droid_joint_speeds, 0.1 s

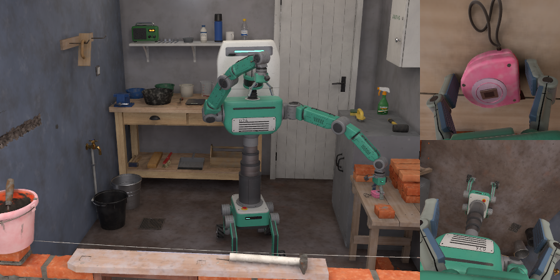R joints 144 -11 43 30 -19 -114 34, 502 -35 1305, 0 0 -100, 0 -100 0, 116. L joints 88 42 -5 40 8 -49 -133, 479 735 629, 0 0 -100, -100 -7 0, 89. Torso joints 236. Base. Camera 3077 -573 1881, -95 9 -30, 10 100 -1

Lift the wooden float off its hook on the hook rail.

[0.00, 0.00, 0.00, -0.01, 0.00, 0.00, 0.00, 0.00, -0.03, 0.00, 0.01, -0.05, 0.01, -0.03, 0.00, 0.22, 0.000, 0.000, 0.000, 0.00]
